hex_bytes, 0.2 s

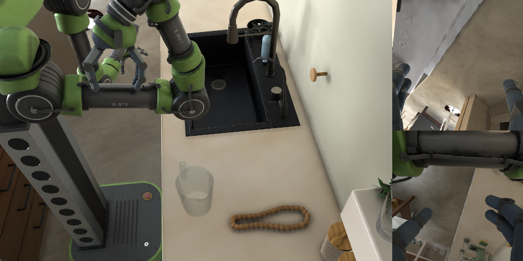R -218 553 613, -16 95 -28, 91 25 33, 75, tips 0 -45 146, 12 47 148, -12 47 148. L -391 1170 1445, 11 90 41, -78 34 -53, 126, tips 0 75 145, 12 -74 147, -12 -74 147. Camera 1979, -5 77 64, 100 7 0

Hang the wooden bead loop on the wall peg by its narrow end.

6FC8FE9308C56915FB8C38008157F98007D37F88007D37F8800800800800800800000800800800800800800800800800
